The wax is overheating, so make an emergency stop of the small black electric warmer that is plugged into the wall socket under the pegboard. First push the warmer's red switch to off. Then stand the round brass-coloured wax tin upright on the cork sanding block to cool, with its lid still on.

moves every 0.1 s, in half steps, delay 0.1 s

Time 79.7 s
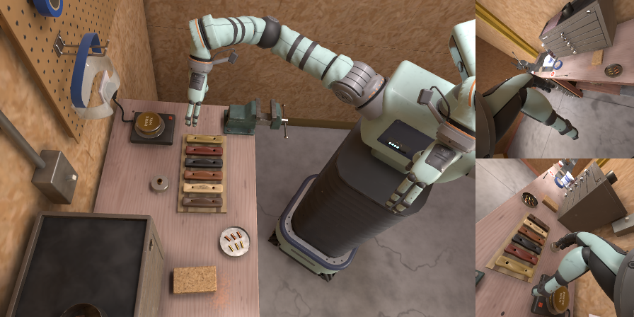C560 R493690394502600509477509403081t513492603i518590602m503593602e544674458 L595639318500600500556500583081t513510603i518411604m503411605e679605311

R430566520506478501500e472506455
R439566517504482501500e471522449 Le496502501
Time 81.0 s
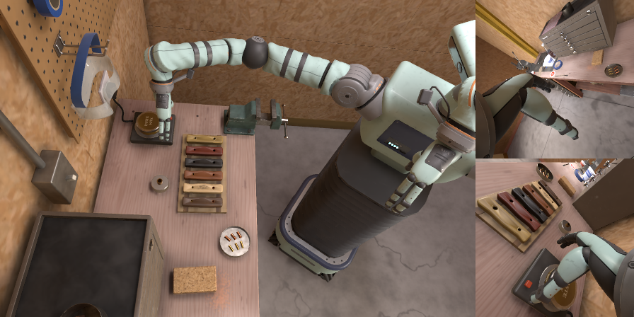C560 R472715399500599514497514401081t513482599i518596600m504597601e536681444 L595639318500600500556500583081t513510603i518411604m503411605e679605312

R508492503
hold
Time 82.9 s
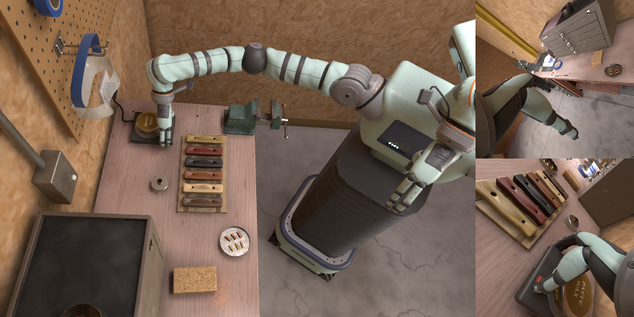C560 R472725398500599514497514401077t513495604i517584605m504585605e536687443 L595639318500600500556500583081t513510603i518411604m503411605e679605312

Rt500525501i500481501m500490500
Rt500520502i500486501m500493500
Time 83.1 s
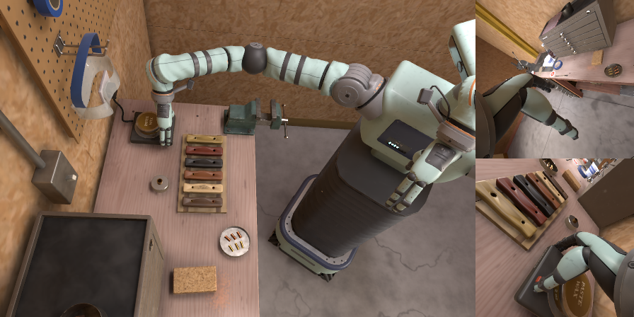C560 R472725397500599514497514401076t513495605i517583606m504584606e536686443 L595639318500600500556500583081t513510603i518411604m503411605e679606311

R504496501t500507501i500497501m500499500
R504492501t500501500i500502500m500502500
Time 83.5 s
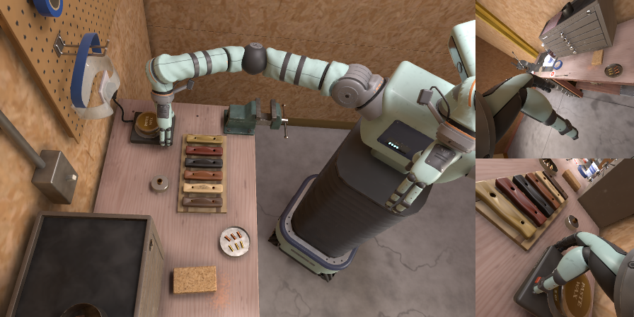C560 R472725397500599514497514401078t513493604i517584606m503584606e536686443 L595639318500600500556500583081t513510603i518411604m503411605e679606312

R491456505494510501500t500499500i500503499m500503500
R478456509490518502500t500493497i500508496m500508498
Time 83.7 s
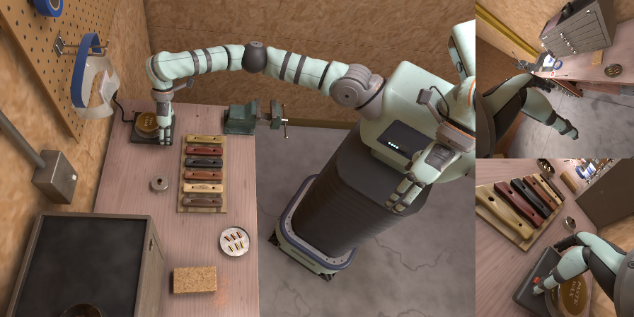C560 R472721397501599512495512401080t513493604i517585606m503586606e536685443 L595639318500600500556500583081t513510603i518411604m503411605e679605312

R459468516488524502500t500491496i500509496m500508497
R444482520487524504500
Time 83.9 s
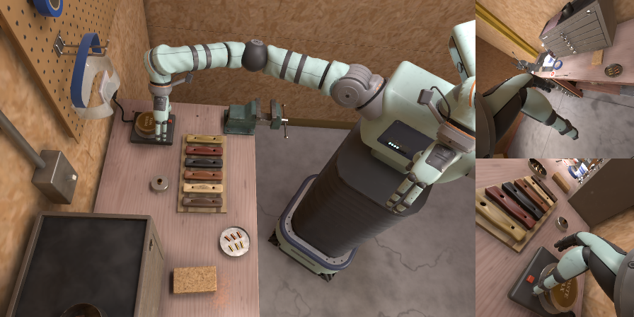C560 R469717398501600508489509401081t513492604i518587605m503588605e536683443 L595639318500600500556500583081t513510603i518411604m503411605e679605312

R451492515490520502500
R466496509494512501500
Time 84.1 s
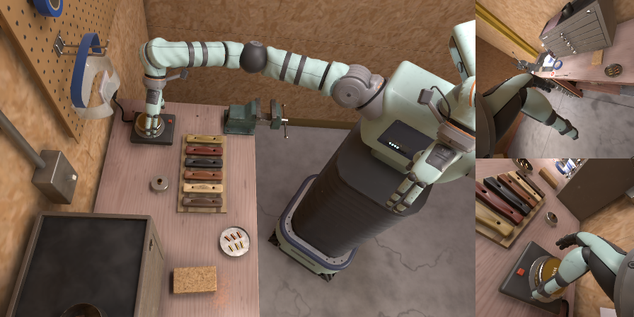C560 R463715400501600503479503402081t513485601i518593602m503594603e534682439 L595639318500600500556500583081t513510603i518411604m503411605e679605312

R485496506498506502500
R500496502
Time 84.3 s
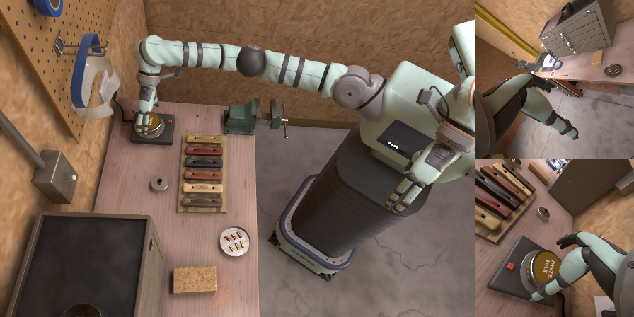C560 R458715401501600500474501403081t513484600i518594601m503595603e532682435 L595639318500600500556500583081t513510603i518411604m503411605e679606312

hold
hold
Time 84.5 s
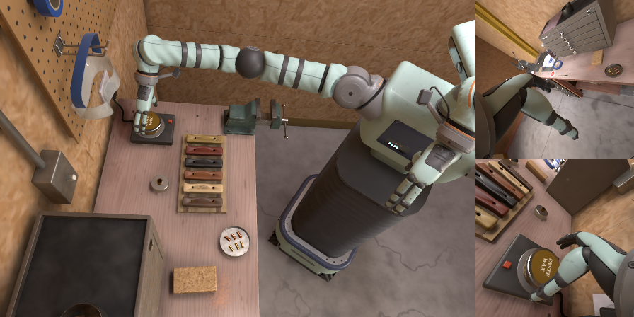C560 R458715401501600500474500404081t513484601i518594601m503595603e532682434 L595639318500600500556500583081t513510603i518411604m503411605e679605312

R504512501
R504526501t500503501i500497501m500497501
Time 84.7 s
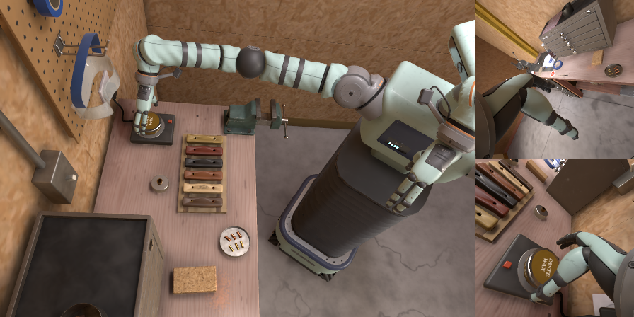C560 R458715401500600500474500404081t513484600i518594601m503595603e532682434 L595639318500600500556500583081t513510603i518411604m503411605e679605312

R504530501t500507503i500495502
R506524501t500503501i500498501
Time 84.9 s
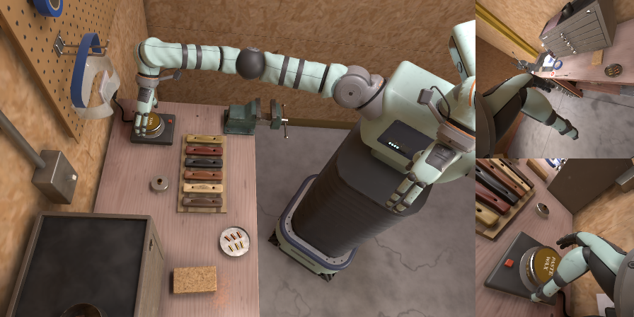C560 R458718401500600500473500404081t513484600i518594601m503594603e532683434 L595639318500600500556500583081t513510603i518411604m503411605e679605312

R506512501t500507502i500497501m500498500
Rt500515503i500491503m500494501
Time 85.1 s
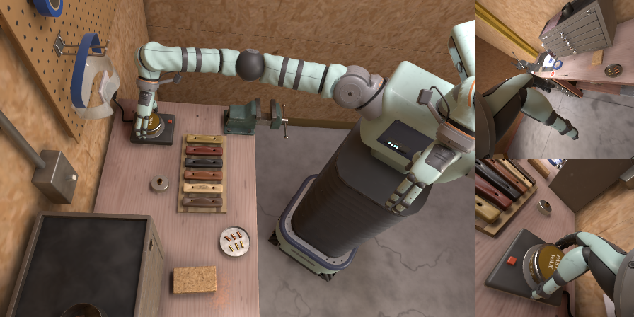C560 R458722401501600500473500404081t513488602i518591603m503592604e533685435 L595639318500600500556500583081t513510603i518411604m503411605e679605312

Rt500501500i500499500m500499500
Rt500505501i500496501m500498501
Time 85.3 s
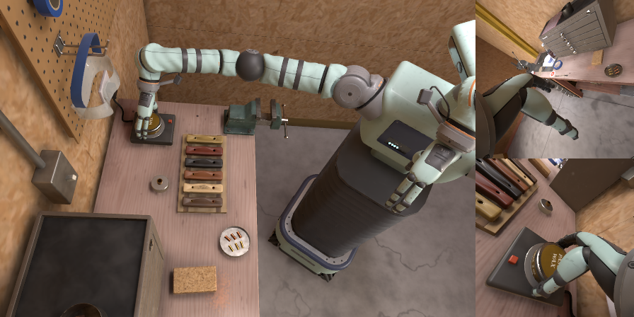C560 R458722401500600500474500404081t513492603i517589603m503591604e533685435 L595639318500600500556500583081t513510603i518411604m503411605e679605312

Rt500490497i500502500m500499501
Rt500492498i500496501m500493501
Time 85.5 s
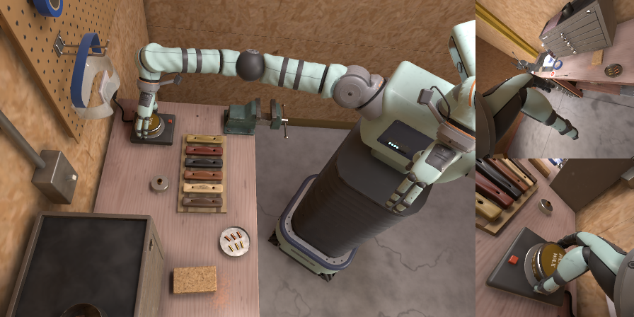C560 R458722401500600500474500404081t513494604i518587604m503589604e533685435 L595639318500600500556500583081t513510603i518411604m503411605e679605312

Ri500491501m500488501
Rt500495499i500492501m500493501
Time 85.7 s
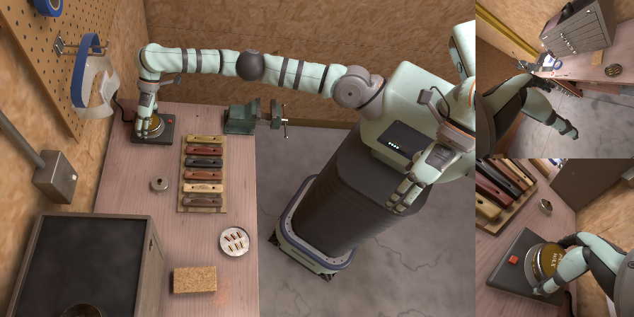C560 R458722401500600500474500404081t512490602i518587604m503587605e533685435 L595639318500600500556500583081t513510603i518411604m503411605e679605312

Ri500494500m500495500
Rt500504502i500497501m500499500
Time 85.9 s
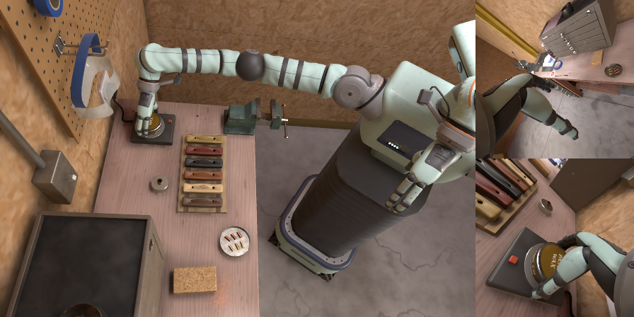C560 R458722401500600500474500404081t512487602i517580605m503580605e533685435 L595639318500600500556500583081t513510603i518411604m503411605e679605312

Rt500516504i500490501m500495500
Rt501528505i500483500m500491499
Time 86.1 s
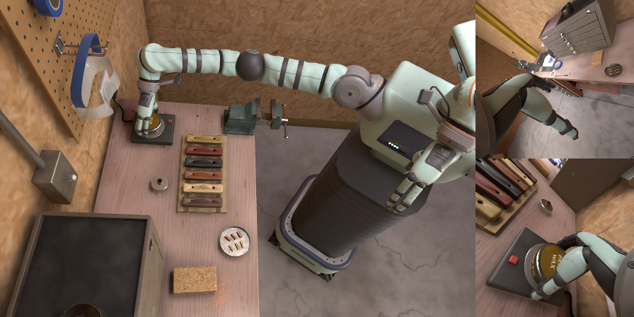C560 R458722401500600500474500404080t512486602i517578605m504579605e533685435 L595639318500600500556500583081t513510603i518411604m503411605e679605312

Rt501529503i500481499m500490499
R504494501t501527503i500478498m500487499
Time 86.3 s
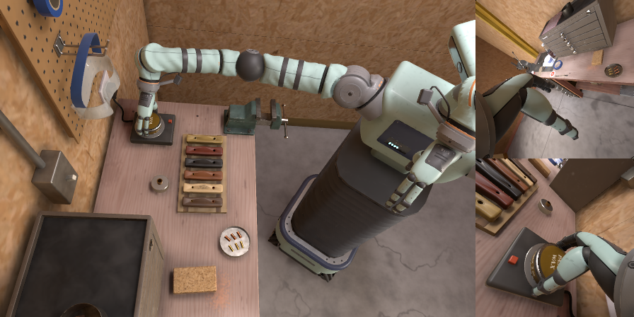C560 R458722401500600500474500404071t512493604i518576606m504577605e533685435 L595639318500600500556500583081t513510603i518411604m503411605e679605312

R504484501t501528503m500487499
R506468501i499478498
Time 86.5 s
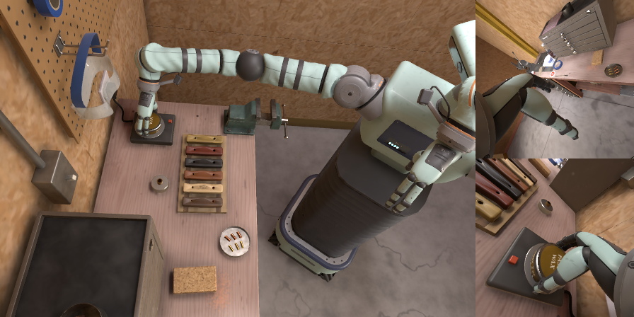C560 R458722401500600500474501404069t513494604i518575606m504576605e533685434 L595639318500600500556500583081t513510603i518411604m503411605e679605312

R509456493
R512450486
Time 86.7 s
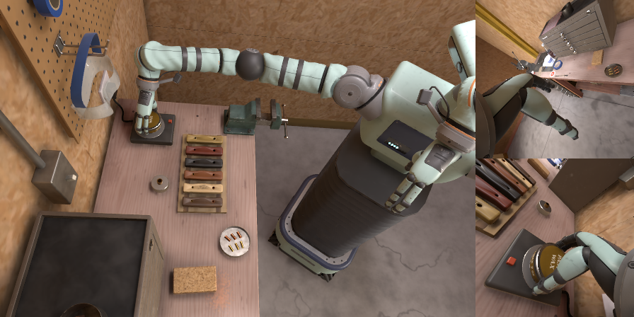C560 R458720401500600500474500404070t513493604i518575606m503576605e533684435 L595639318500600500556500583081t513510603i518411604m503411605e679605312

R513462478
R514478476
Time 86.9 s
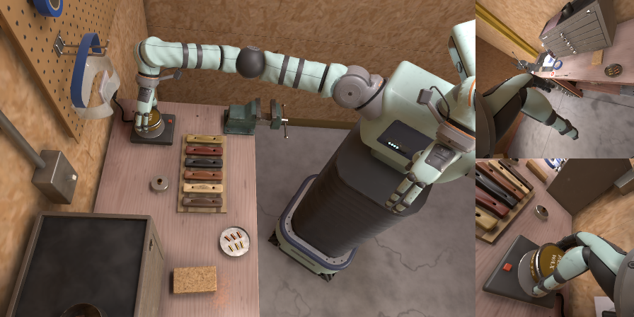C560 R458714400500600500474500404070t513492604i518575606m503576605e532682435 L595639318500600500556500583081t513510603i518411604m503411605e679605312

R510490485
hold
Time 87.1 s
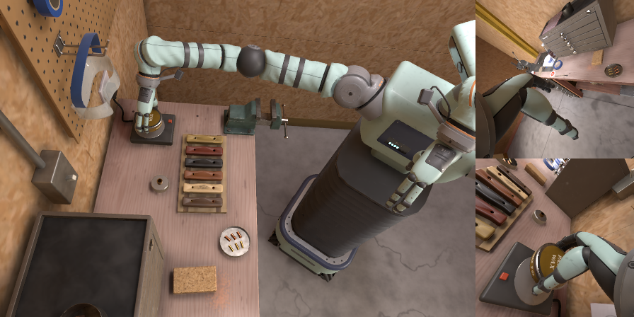C560 R460712397500600501473501404070t513492604i518575606m503576605e533682435 L595639318500600500556500583081t513510603i518411604m503411605e679605312

R504496501
hold
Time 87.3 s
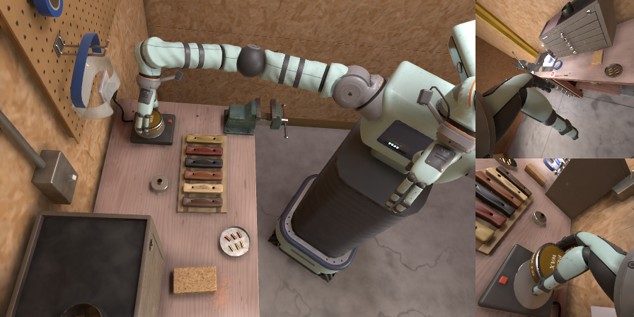C560 R460712396500600500474500404070t513492604i518575606m503576605e533682436 L595639318500600500556500583081t513510603i518411604m503411605e679605312

R506496499
R510494487
R514494472
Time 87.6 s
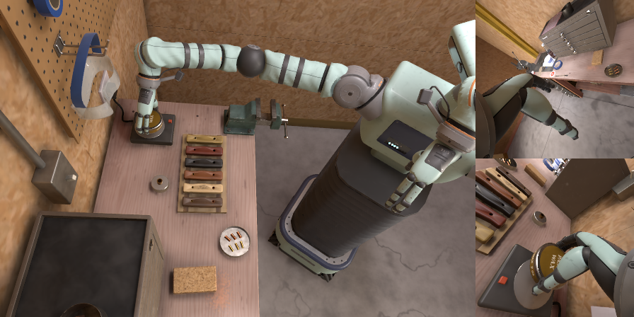C560 R460712396500600500474500404070t513492604i518575606m503576605e533682436 L595639318500600500556500583081t513510603i518411604m503411605e679605312

R522496451
R531496432
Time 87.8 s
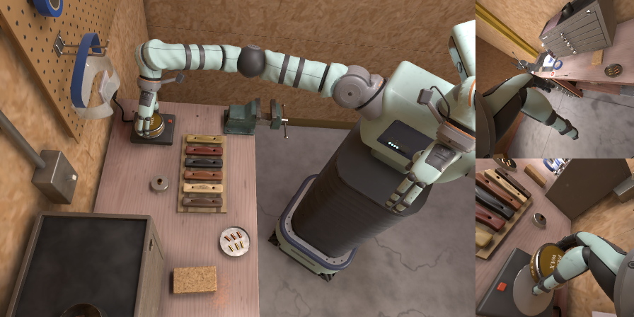C560 R461712393500600500473501404070t513492604i518575606m503576605e533682436 L595639318500600500556500583081t513510603i518411604m503411605e679605312

R535494416
R538494407
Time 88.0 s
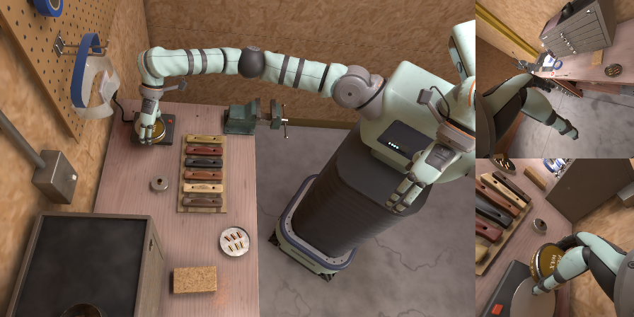C560 R463712386500600501473501404070t513492604i518575606m503576605e533683436 L595639318500600500556500583081t513510603i518411604m503411605e679605312

R541494401t500529503m500489499
R541494401
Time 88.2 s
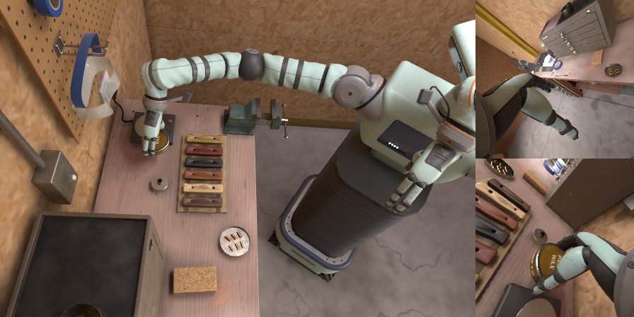C560 R467712375500600501473501404070t513492604i518575606m503576605e532685433 L595639318500600500556500583081t513510603i518411604m503411605e679605312

R541494401
R539494401
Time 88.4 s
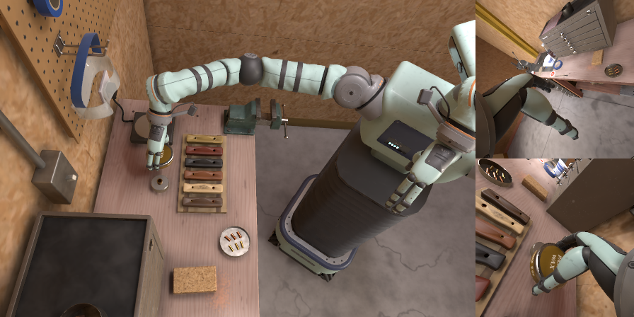C560 R471712364500600501473501404070t512492604i518575606m503576606e531686430 L595639318500600500556500583081t513510603i518411604m503411605e679605312

R539494401
R541494401
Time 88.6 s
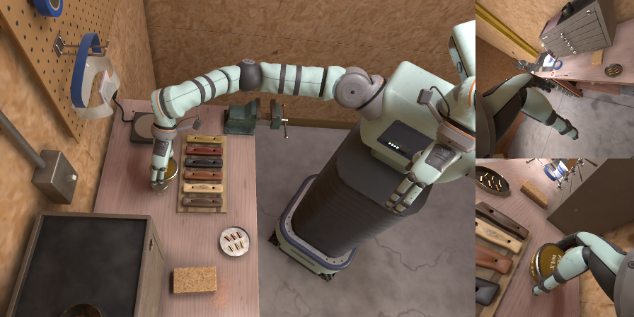C560 R475712353500600501473501404070t512492604i518575606m503576606e530687424 L595639318500600500556500583081t513510603i518411604m503411605e679605312

R541494403
R539494403
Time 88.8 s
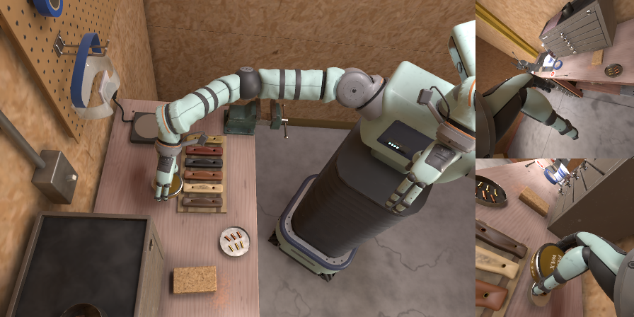C560 R479712342500600501473501404070t512492604i518575606m503576606e530688417 L595639318500600500556500583081t513510603i518411604m503411605e679605312

R539494401
R541494401
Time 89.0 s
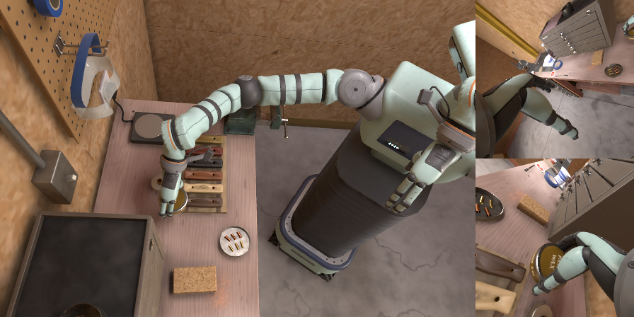C560 R483712331501600501473501404070t512492604i518575606m503576606e530688409 L595639318500600500556500583081t513510603i518411604m503411605e679605312

R541494403498500502500
R539496403t500528503
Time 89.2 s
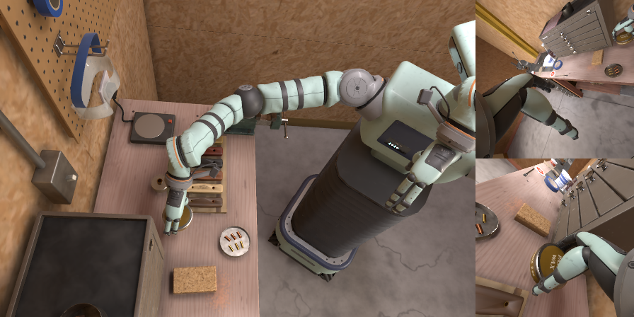C560 R488712320501600501474501404070t512492604i518575606m503576606e530688401 L595639318500600500556500583081t513510603i518411604m503411605e679605312

R539498403
R541502405
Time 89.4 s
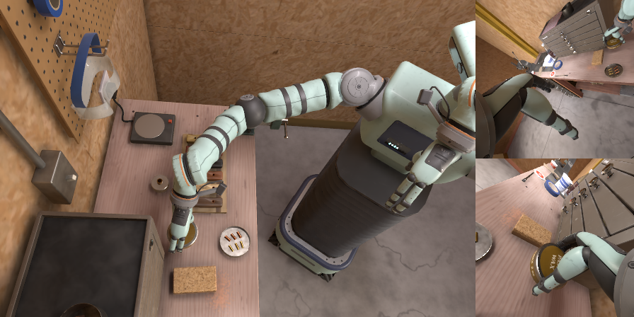C560 R491712309500600500473500404070t512492604i518575606m503576606e532688392 L595639318500600500556500583081t513510603i518411604m503411605e679605312

R537512415
R531522430
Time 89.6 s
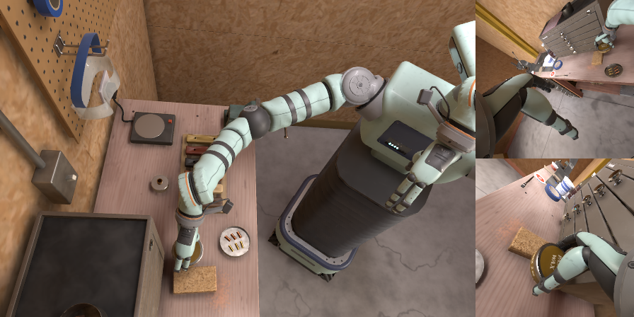C560 R496712298500600500473500404070t512492604i518575606m503576606e535687382 L595639318500600500556500583081t513510603i518411604m503411605e679605312

R519530456
R511532479
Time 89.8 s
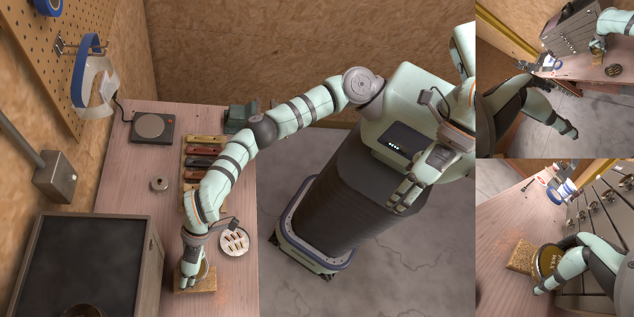C560 R499715290500600500473500404070t512492604i518575606m503576606e539686375 L595639318500600500556500583081t513510603i518411604m503411605e679605312

R505526495t501527503m501488499
R502518502
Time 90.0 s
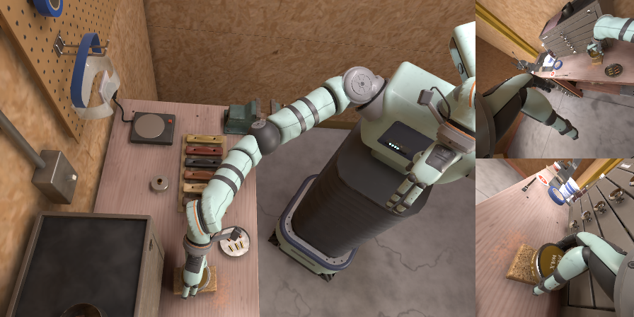C560 R500719287500600500473500404070t512492604i518575606m503576606e540687372 L595639318500600500556500583081t513510603i518411604m503411605e679605312

R504506503
hold
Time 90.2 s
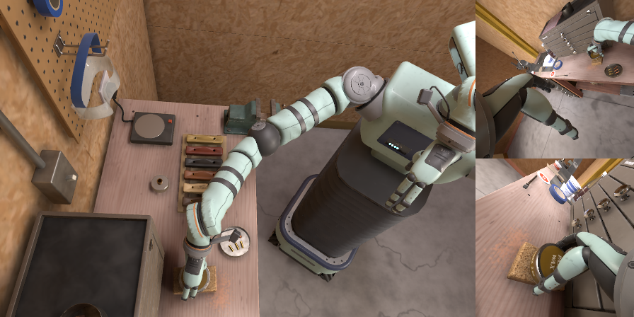C560 R499721287500600500473500404070t512492604i518575606m504576606e541688372 L595639318500600500556500583081t513510603i518411604m503411605e679605312

hold
hold
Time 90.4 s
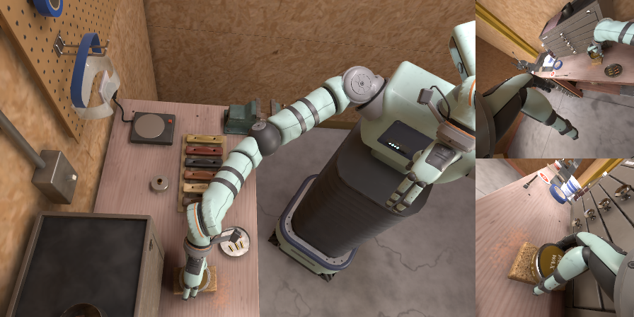C560 R500721287500600500473500404070t512493604i518575606m504576606e541688372 L595639318500600500556500583081t513510603i518411604m503411605e679605312

R504500503t502520503i499484499m500491499
Rt500507502i500495500m500497500
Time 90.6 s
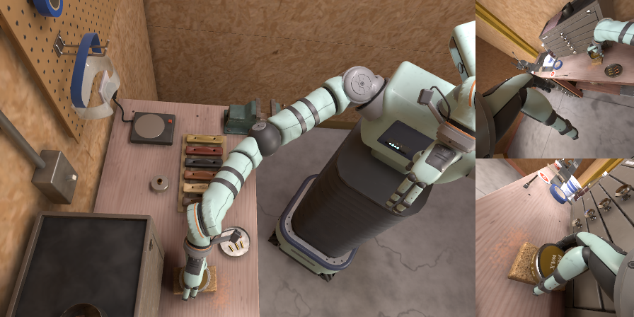C560 R500721287500600500474500404070t512492604i518575606m504576606e541688372 L595639318500600500556500583081t513510603i518411604m503411605e679605312

Rt500499500i500501500m500501500
Rt500499499i500501500m500502500
Rt500500499i500502500m500502500
